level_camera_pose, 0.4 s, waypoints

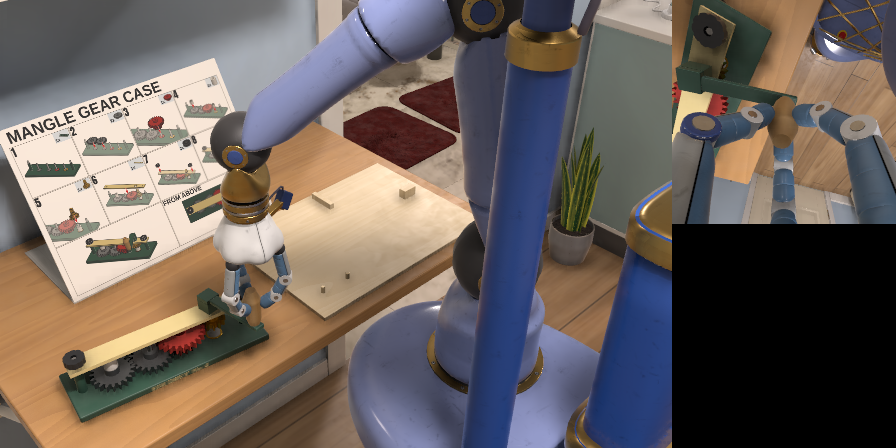R -126 704 821, -2 100 2, 53 3 -85, 19, tips 0 -17 146, 14 8 146, -16 9 146. Base. Camera 843, -1 58 82, 100 1 0
R468676455498600502553503415019t500500500i500500500m500500500 B500500500

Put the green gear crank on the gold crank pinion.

R469678454492599507552510415004t498516492i482488488m521489488
